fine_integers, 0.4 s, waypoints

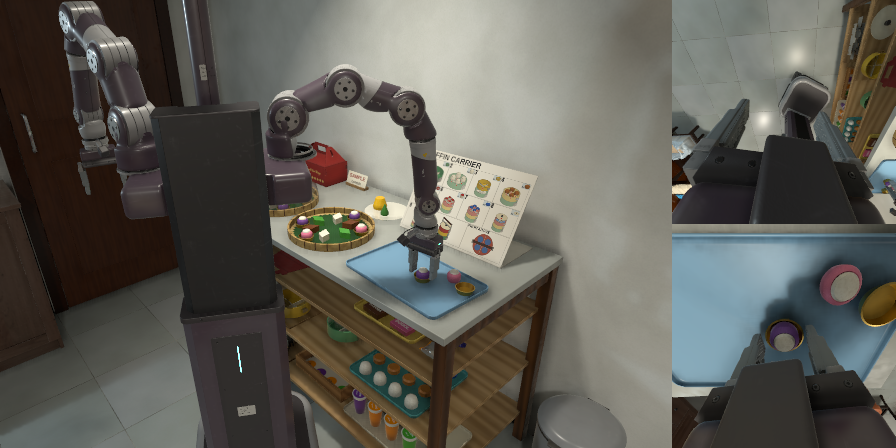R -10 -547 34, 0 0 -100, -80 -60 -1, 60. L 313 364 270, 0 0 -100, 27 -96 0, 94. Base. Camera -1199 -86 790, 89 -15 -43, -18 -98 -3
-996,-54671,3373,-28030,14068,-24,5997,31270,36374,26957,31107,4236,-67,9400,0,0,0

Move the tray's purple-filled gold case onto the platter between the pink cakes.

-1051,-54687,3066,-28034,14069,-24,6007,31254,36342,26977,31107,4235,-61,9400,0,2,0
